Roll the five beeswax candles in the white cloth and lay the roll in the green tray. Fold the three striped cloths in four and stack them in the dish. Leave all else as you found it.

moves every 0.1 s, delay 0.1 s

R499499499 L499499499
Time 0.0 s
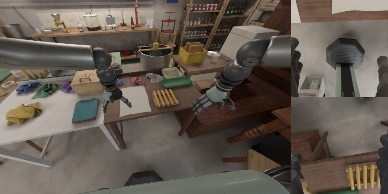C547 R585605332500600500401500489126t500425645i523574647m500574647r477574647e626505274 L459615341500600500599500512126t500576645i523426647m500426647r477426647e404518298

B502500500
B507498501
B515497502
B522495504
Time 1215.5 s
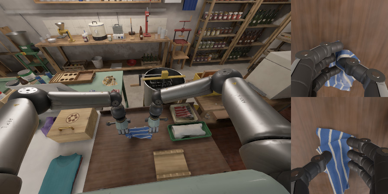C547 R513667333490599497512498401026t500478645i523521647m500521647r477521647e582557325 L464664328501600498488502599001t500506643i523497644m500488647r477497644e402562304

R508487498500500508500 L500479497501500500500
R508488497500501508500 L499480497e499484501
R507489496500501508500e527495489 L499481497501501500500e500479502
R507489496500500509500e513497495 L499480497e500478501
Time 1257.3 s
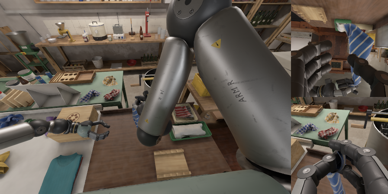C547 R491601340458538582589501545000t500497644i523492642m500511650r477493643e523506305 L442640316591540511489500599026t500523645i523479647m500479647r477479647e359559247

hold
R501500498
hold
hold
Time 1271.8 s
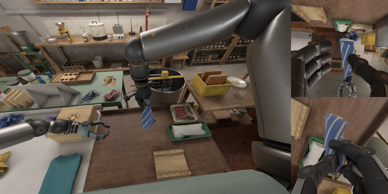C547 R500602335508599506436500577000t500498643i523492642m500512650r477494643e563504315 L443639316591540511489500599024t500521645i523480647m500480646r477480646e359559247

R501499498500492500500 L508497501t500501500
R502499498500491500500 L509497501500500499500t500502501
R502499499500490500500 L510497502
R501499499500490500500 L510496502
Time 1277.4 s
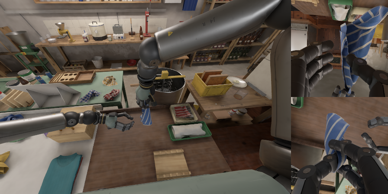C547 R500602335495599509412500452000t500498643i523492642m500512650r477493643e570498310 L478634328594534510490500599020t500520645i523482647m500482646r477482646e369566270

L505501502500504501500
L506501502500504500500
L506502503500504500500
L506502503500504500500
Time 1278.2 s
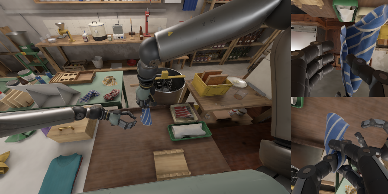C547 R499602335495599509412500452000t500498643i523492642m500512650r477493643e570498310 L482636331594534498502500600020t500519645i523482647m500482646r477482646e374566278

L506502503500504500500
L506502502500504500500t500499500i500501500m500501500r500501500
L506502502500504501500t500497499
L507502501500503501500t500499500
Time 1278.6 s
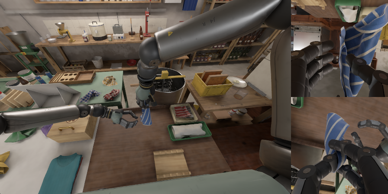C547 R499602335495599509412500452000t500498643i523492642m500512650r477493643e570498309 L484637332594534492509500600019t500519645i523482647m500482646r477482646e378567283

L507502500
L506502499500501500500
L506501499
L507501498
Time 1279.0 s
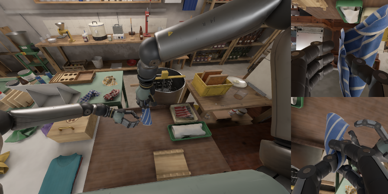C547 R499602335495599509412500452000t500498643i523492642m500512650r477493643e570498309 L487638332593535490511500599018t500518645i523483647m500483646r477483646e380568285

L507501498
L507501498i500501500m500501500r500501500
L507502498
L507502498
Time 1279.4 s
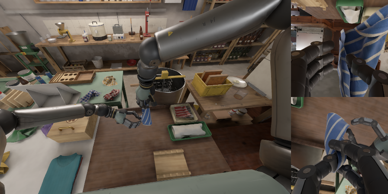C547 R499602335495599509412500452000t500498643i523492642m500512650r477493643e570498309 L490639332593535490511500599018t500518645i523483646m500483646r477483646e381569286

L507501498
L506501498
L506501498
L505501498
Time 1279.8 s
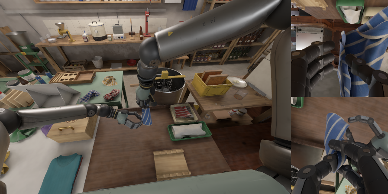C547 R499602335495599509412500452000t500498643i523492642m500512650r477493643e570498309 L492640332593535490511500599017t500518645i523484646m500484646r477484646e382570287

L504500498
L503500498
hold
hold
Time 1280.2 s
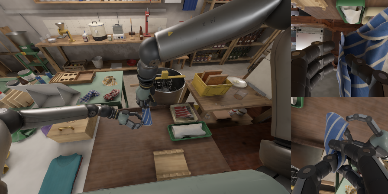C547 R499602335495599509412500452000t500498643i523492642m500512650r477493643e570498309 L493641331593535490510500599017t500518645i523484646m500484646r477484646e383570287

hold
hold
L501499499
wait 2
L502500500r500499500
L504500501t500497499i500502500m500501500r500501500
L503500501t500499500i500501500
L502500502t500496500i500504500m500504500r500504500
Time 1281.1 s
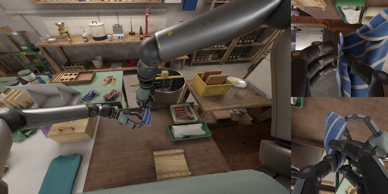C547 R499602335495599509412500452000t500498643i523492642m500512650r477493643e570498309 L494641332593535490510500599016t500517644i523484646m500484646r477484646e383571288

L501499502t500496500i500505500m500504500r500504500
L501499501m500504500r500504500
Lt500496500i500505500m500504500r500504500
Lt500496500i500505500m500504500r500504500
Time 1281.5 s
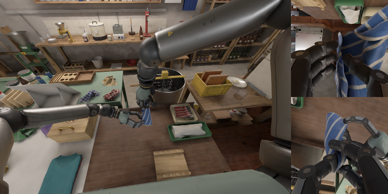C547 R499602335495599509412500452000t500498643i523492642m500512650r477493643e570498309 L494641333593535490510500599008t500514644i523489647m500488646r477488646e384571288

Li500505500m500504500r500504500
Lt500496500i500505500m500505500r500505500
Lt500496500i500505500m500505500r500505500
Lt500496500i500505500m500505500r500505500
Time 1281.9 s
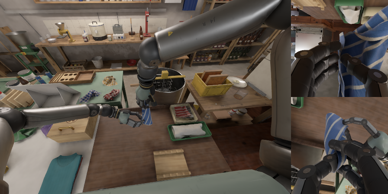C547 R499602335495599509412500452000t500498643i523492642m500512650r477493643e570498309 L494641333593535490510500599001t500511645i523495647m500492647r477493647e384571288

Lt500495500i500505500m500506500r500505500
Lt500494500i500504500m500507499r500505500
Lt500497499i500501500m500504499r500501500
Lt500490495i500504498m500508496r500504498
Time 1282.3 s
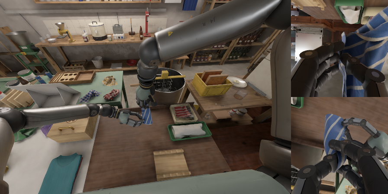C547 R499602335495599509412500452000t500498643i523492642m500512650r477493643e570498309 L494641333593535490510500599000t500510647i523499647m500492649r477497647e384571288

Lt500484492i500507497m500512495r500507497
Lt500481491i500509496m500514494r500508496
Li500506497
Lr500504498
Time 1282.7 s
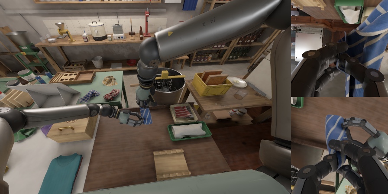C547 R499602335495599509412500452000t500498643i523492642m500512650r477493643e570498309 L494641333593535490510500599000t500507645i523506643m500490649r477504644e384571288

Lt500485492
hold
hold
hold
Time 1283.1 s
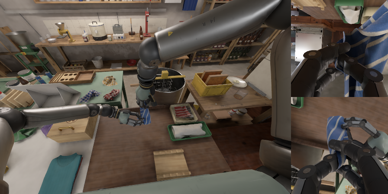C547 R499602335495599509412500452000t500498643i523492642m500512650r477493643e570498309 L494641333593535490510500599000t500506645i523507643m500490649r477505643e384571288

hold
hold
hold
hold
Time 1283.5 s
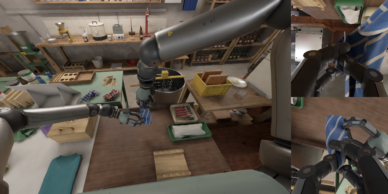C547 R499602335495599509412500452000t500498643i523492642m500512650r477493643e570498309 L494641333593535490510500599000t500506645i523507643m500490649r477505643e384571288

hold
hold
hold
hold
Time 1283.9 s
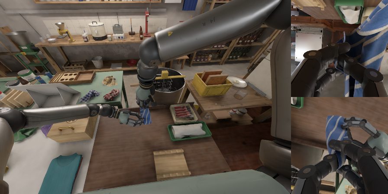C547 R499602335495599509412500452000t500498643i523492642m500512650r477493643e570498309 L494641333593535490510500599000t500506645i523507643m500490649r477505643e384571288

hold
hold
hold
hold
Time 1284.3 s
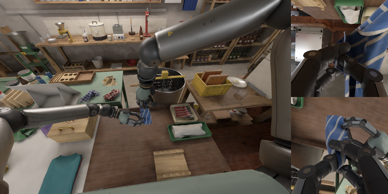C547 R499602335495599509412500452000t500498643i523492642m500512650r477493643e570498309 L494641333593535490510500599000t500506645i523507643m500490649r477505643e384571288

R501500499500499500500 L500499499
R501500499500498500500 L498498499
R501500499500497500500 L496497499500499501500
R501500498501496500500 L495497498
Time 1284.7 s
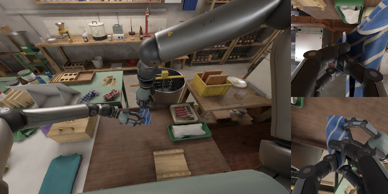C547 R500602335495599509414500449000t500498643i523492642m500512650r477493643e570499309 L493640333593535491510500600000t500505644i523507643m500490649r477505643e383570287

R501500498501495500500 L494496497501499501500
R501500498500495500500 L493495497501499501500
R501500498500495500500 L493496497500499502500e496492498
R501501499500494500500 L493496498500499502500
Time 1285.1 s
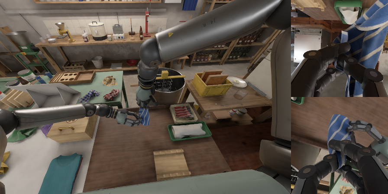C547 R500602335494599509418500443000t500498643i523492642m500512650r477493643e570498310 L490639332593537492508500600000t500505644i523507643m500489649r477505643e380568286

R502501499500494500500 L494495498500499501500
R502501499500494500500 L494496497500499501500
R501500498500494500500 L493496498500499502500
R501500498500495500500 L493496498500499502500
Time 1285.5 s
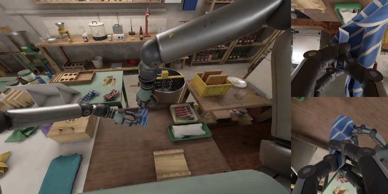C547 R500603334494599508424500435000t500498643i523492642m500512650r477493643e571499310 L486638331592539494506500600000t500505644i523507643m500490649r477505643e378565283

R502500498500495500500 L493496497501499501500
R502501499500494500500 L493496497501499501500
R501501499500494501500 L493496497500499502500
R501501499500495501500 L493495497500499502500
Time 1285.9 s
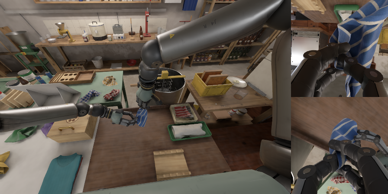C547 R500604334493599507429500429000t500498643i523492642m500512650r477493643e571499310 L483636331591541496505500600000t500505644i523507643m500490649r477505643e375563281

R502500498500495500500 L493495498500499501500
R502500498500494500500 L494496498500499501500
R501500498500495500500 L494497497500499502500
R501500499500496500500 L495497498
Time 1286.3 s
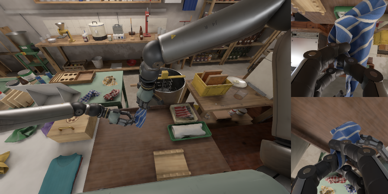C547 R500604334492599507435500424000t500498643i523492642m500512650r477493643e572499310 L480635330590543497503500600000t500505644i523507643m500489649r477505643e373561278

R501500499500496500500 L496497498500499501500
L498498498
hold
L501499499
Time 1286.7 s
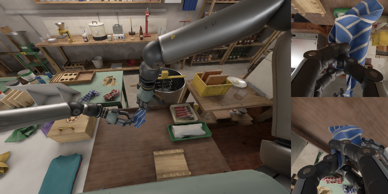C547 R500604334492599506438500422000t500498643i523492642m500512650r477493643e572499310 L478634330590544498502500600000t500505644i523507643m500489649r477505643e372561277

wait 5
R501500499501499500500 L500499499
R501500499501498500500 L499498499500500501500
R502500498500496500500 L498497498501500502500
R502500498500495500500 L497496498501500502500
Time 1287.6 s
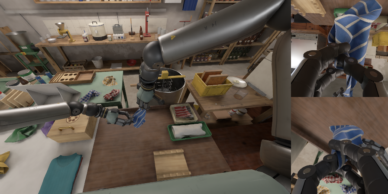C547 R500605334492599507441500420000t500499643i523492642m500512650r477493643e572499310 L477634330589545498502500600000t500505644i523507643m500489649r477505643e372560276

R501500499500495500500 L497496498500500503500
R501501499500494500500 L497496499500500503500
R502501498500494500500 L496496499500500503500
R502501498500494500500e496498499 L496496498500500503500
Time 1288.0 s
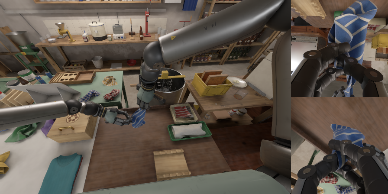C547 R500605334491599506448500415000t500499643i523492642m500512650r477493643e572499310 L475632330587548498502500600000t500505644i523507643m500489649r477505643e371557275

R501500499500494499500 L497496498500500503500
R501500498500495499500 L497496498500500503500
R501501498500495500500 L496496498
R502501498500494500500 L496496498500500502500
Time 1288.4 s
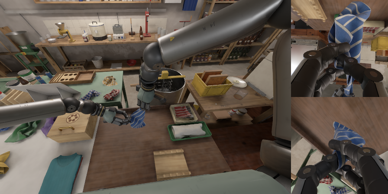C547 R500606334492600505455501411000t500499643i523492642m500512650r477493643e571498309 L473631329586552498502500600000t500505644i523507643m500489649r477505643e370555274

R502501499500494500500 L497496499500500503500
R501500499500494500500 L497496499501500503500
R501500498500494500500 L497496498501500503500
R502500498500494500500 L496496498500500503500
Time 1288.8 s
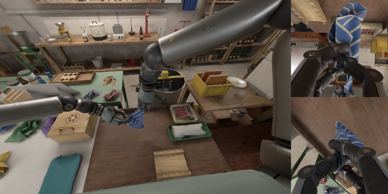C547 R500606333492600504464501407000t500499643i523492642m500512650r477492643e571498309 L471630329583555499502499600000t500505644i523507643m500489649r477505643e369553273

R502501498500494499500 L496496498500500503500
R502501499500494499500 L497496498500500503500
R501501499500495500500 L497496498500501503500
R501500498500495500500 L496496498500501503500
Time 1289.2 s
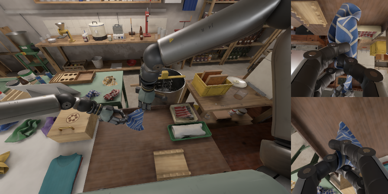C547 R501607333492600503472501404000t500499643i523492642m500512650r477492643e570498310 L469628328581559498502500600000t500505644i523507643m500489649r477505643e369551273

R502500498500494500500 L497496499500500503500e501491502
R502500498500494500500 L496496499500500503500
R502501498500494500500 L496496498500500503500
R501501499500494500500 L496496498500500503500
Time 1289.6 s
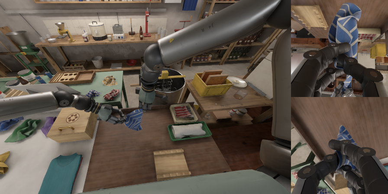C547 R501607333492600502481501402000t500499643i523492642m500512650r477492643e570498309 L467627328578562498502500600000t500505644i523507643m500489649r477505643e369547272

R501500499500494500500 L497496498
R501500498500495499500 L497496498500500502500
R502500498500495499500 L497496498500500503500
R502500498500494500500 L497496499501500503500
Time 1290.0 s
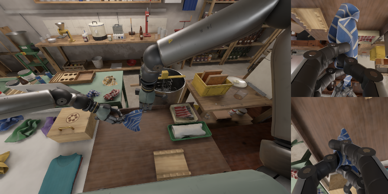C547 R501608333493600502489501401000t500499643i523492642m500512650r477492643e569498309 L465625328576565499502500600000t500505644i523507643m500489649r477505643e368546271

R502500499500495500500 L497497498500500503500
R502501499500497500500 L498498498500500502500
hold
hold
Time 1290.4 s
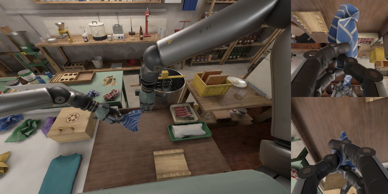C547 R501608333493600501495501400000t500499643i523492642m500512650r477492643e569498309 L464625328574567499502499600000t500505644i523507643m500489649r477505643e368545270

hold
hold
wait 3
R501500499500499502500 L501497499500500501500
R502502498500498504500 L501494499500499503500
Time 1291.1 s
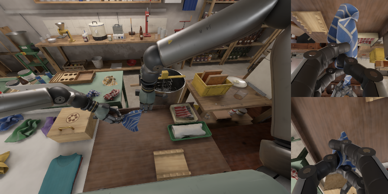C547 R501608333492600501495501400000t500499643i523492642m500512650r477492643e570498310 L464624328574567499502500600000t500505644i523507643m500489649r477505643e368544270

R503504497499498507500 L502492498500499504500
R503505497499498509500e520508502 L502490497500499505500
R503506497500498511500e525511502 L502488498500499507500
R502507496500497513500e533521505 L502486498500499507500
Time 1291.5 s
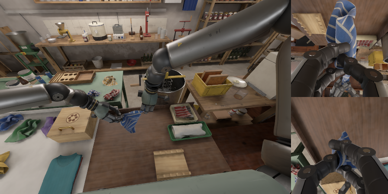C547 R501611332479598500498499400000t500499643i523492642m500512650r477492643e579502310 L464621327568573500500500600000t500505644i523507643m500489649r477505643e369541271

R502508496500497513500e537530507 L502486498500499507500
R502508497500497513500 L502487498500498508500
R502509497500497513500 L502487497499498508500
R501508497500497513500e531529500 L501486497499499508500
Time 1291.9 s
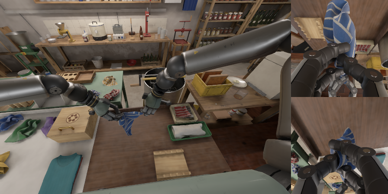C547 R501614331461592498503499400000t500499643i523492642m500512650r477492643e594513312 L464615326560580501497500600000t500505644i523507643m500489649r477505643e370535272

R500508496499497513500e531534500 L501486497500499508500
R500508496499497513500e527533498 L502486497500498507500
R499507496500498513500e522528496 L502487498500498507500
R497507496500498513500e520524495 L501488498500499507500
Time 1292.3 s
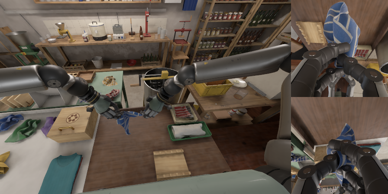C547 R500618330444582495508499400000t500499643i523492642m500512650r477492643e607527311 L464610326550586502495500600000t500505644i523507643m500489649r477505643e373529274

R496507496499498513500 L501488497500499507500
R495506496499499514500e517530495 L501488497500498507500
R494505496499499514500e516533495 L502488497500498507500
R494506496499499513500e514531495 L502488497499499507500
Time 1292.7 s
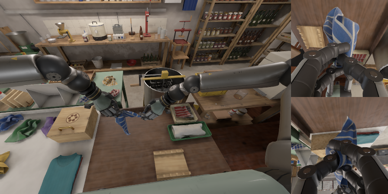C547 R498621329428569492510499401000t500499643i523492642m500512650r477492643e615539308 L464605325541591503492500600000t500505644i523507643m500489649r477505643e377523276

R493506496499499513500e510526496 L502488497499499506500
R492506496499499514500e507524497 L502488497499498506500
R492506496499500513500e504522498 L502488497500498506500
R493506495498500513500e502520500 L501489497500499506500
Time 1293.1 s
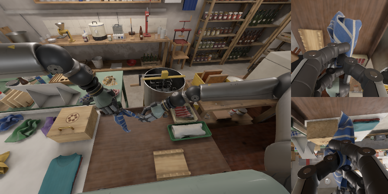C547 R494623328416554490511500401000t500499642i523492642m500512650r477492643e618550307 L465600324532595503490500599000t500505644i523507643m500489649r477505643e382516278

R494505496499500512500e501520499 L501489497499499506500
R495505497499500510500 L502491498499499505500
R495503497499499508500 L502492498500499504500
R497502498500499505500 L500495498
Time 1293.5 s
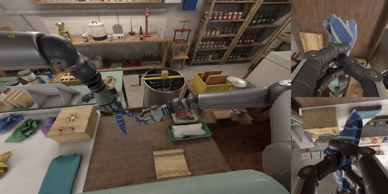C547 R491625327409540488512499401000t500499642i523492642m500512650r477492643e618557306 L465596324525597503488500599000t500505644i523507643m500489649r477505643e386511280

R498501498500500503500 L500497498500500501500
hold
L499499499
hold
